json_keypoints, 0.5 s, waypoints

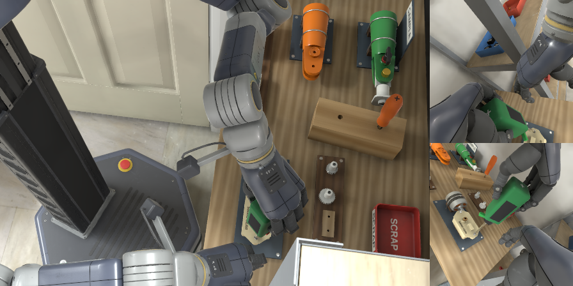R 420 -108 998, 0 0 -100, 70 71 0, 81, tips 15 -2 124, 24 92 126, 6 96 125, -10 40 66, -21 39 60. L 441 -5 1061, 0 1 -100, -91 42 1, 36, tips 15 -23 124, 21 -74 126, 4 -74 125, -12 -67 122, -28 -69 109. Base. Camera 484 -277 1935, -18 36 -91, 89 46 1
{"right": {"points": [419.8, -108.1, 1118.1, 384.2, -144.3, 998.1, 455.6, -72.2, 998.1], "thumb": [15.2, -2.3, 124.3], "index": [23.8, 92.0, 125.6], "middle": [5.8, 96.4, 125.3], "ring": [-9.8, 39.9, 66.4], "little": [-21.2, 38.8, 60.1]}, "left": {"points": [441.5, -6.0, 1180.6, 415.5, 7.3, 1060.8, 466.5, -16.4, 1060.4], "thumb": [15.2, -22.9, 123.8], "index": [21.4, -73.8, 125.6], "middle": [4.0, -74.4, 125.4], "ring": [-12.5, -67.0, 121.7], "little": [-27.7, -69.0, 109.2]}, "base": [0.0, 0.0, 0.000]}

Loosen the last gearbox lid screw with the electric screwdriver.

{"right": {"points": [419.2, -106.8, 1118.2, 398.3, -128.2, 998.2, 440.4, -85.8, 998.2], "thumb": [15.2, 20.9, 124.3], "index": [23.8, 70.4, 125.6], "middle": [6.8, 73.7, 125.4], "ring": [-9.8, 40.0, 66.0], "little": [-21.0, 38.7, 60.0]}, "left": {"points": [447.0, 44.7, 1213.4, 430.7, 56.9, 1093.3, 465.4, 34.4, 1093.4], "thumb": [17.7, -52.4, 114.0], "index": [20.1, -54.4, 120.4], "middle": [4.2, -62.7, 121.8], "ring": [-12.3, -66.7, 121.7], "little": [-27.7, -68.9, 109.1]}}
